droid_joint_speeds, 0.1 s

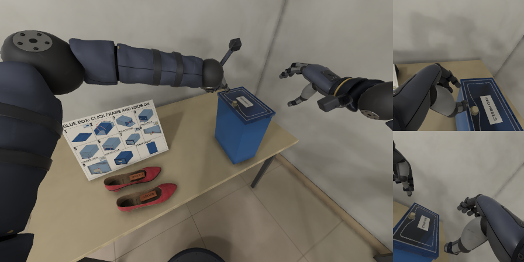R joints 70 83 -58 123 48 -35 47, 567 -302 453, 62 17 -76, 74 20 64, 80, tips 15 -1 124, 20 94 125, 4 95 126, -13 95 122, -27 93 108. L joints 113 6 -112 83 58 -54 142, 665 -111 404, 35 -61 -71, -87 -50 0, 19, tips 15 -23 125, 15 -70 125, 6 -44 75, -10 -40 67, -22 -39 60. Torso joints 741. Base. Head 0 45. Camera 131 -2 695, 71 0 -71, 0 -100 0

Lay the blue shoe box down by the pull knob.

[0.00, -0.02, 0.00, 0.00, -0.01, -0.02, 0.00, 0.16, 0.000, 0.000, 0.000, 0.000, 0.000, 0.000, 0.000, 0.000, 0.000, 0.000, 0.000, 0.000, 0.000, 0.000, 0.000, -0.01, 0.03, 0.00, 0.02, -0.01, 0.01, 0.00, 0.80, 0.000, 0.000, 0.000, 0.000, 0.000, 0.000, 0.000, 0.000, 0.000, 0.000, 0.000, 0.000, 0.000, 0.000, 0.000, 0.000, 0.000, 0.000, -0.16, 0.00, 0.00]
